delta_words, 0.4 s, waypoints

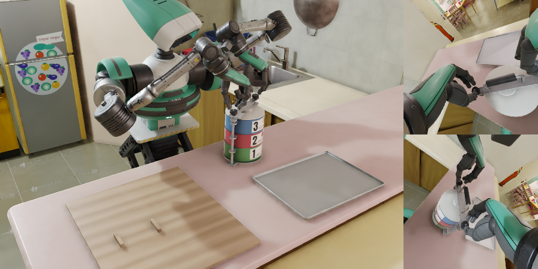R 100 478 1156, 0 100 0, 90 0 43, 15, tips 15 32 124, 23 62 125, 6 62 125, -10 40 66, -22 39 59. L 185 479 1292, 1 100 0, -97 1 26, 15, tips 15 -32 124, 24 -62 125, 6 -62 125, -10 -40 66, -21 -39 60. Base. Camera 701, 0 45 89, 100 1 0

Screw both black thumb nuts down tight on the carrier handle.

R right 0 tipaway 0 open 13t500493500i501507500m500506500r500500500l500500500 L right 0 open 13t500507500i500492500m500493499r500500499l500500500 B500500500
